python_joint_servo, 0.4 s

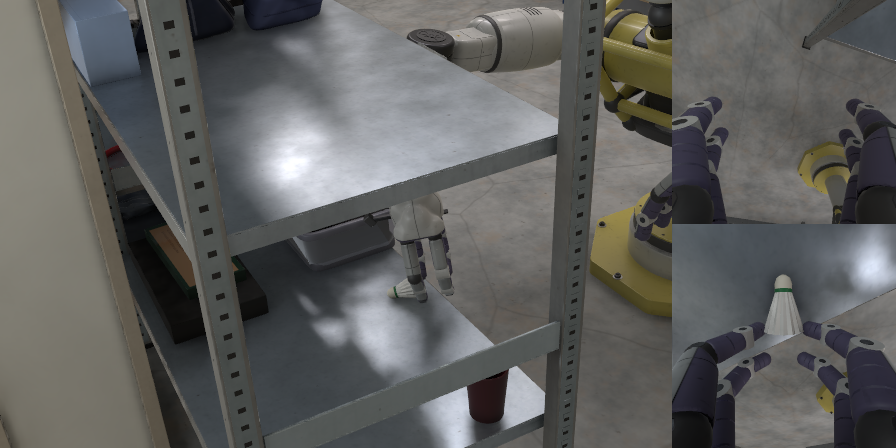R joints 122 8 -98 57 -71 89 -4, 928 -28 348, -14 10 -99, -62 -79 1, 59, tips 29 -42 235, 29 42 235, -29 37 234, -29 -37 234. L joints 156 55 -110 90 -67 104 -50, 772 526 630, 0 0 -100, 10 -99 0, 202, tips 29 117 235, 29 -117 235, -29 -117 235, -29 117 235. Torso joints 28. Camera 1919 1218 1445, -45 -74 -51, -83 56 -9
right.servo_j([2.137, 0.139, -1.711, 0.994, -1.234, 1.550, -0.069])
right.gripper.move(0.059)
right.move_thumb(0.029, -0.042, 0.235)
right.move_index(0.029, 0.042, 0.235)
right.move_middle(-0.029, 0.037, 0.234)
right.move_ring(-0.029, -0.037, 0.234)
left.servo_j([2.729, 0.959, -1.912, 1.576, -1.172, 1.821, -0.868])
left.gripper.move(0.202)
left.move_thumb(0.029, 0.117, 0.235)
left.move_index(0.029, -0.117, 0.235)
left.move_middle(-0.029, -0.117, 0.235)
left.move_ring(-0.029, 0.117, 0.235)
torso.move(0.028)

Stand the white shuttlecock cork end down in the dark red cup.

right.servo_j([2.102, 0.086, -1.616, 0.755, -1.088, 1.596, 0.027])
right.gripper.move(0.043)
right.move_thumb(0.029, -0.036, 0.234)
right.move_index(0.029, 0.036, 0.233)
right.move_middle(-0.029, 0.035, 0.233)
right.move_ring(-0.029, -0.035, 0.233)
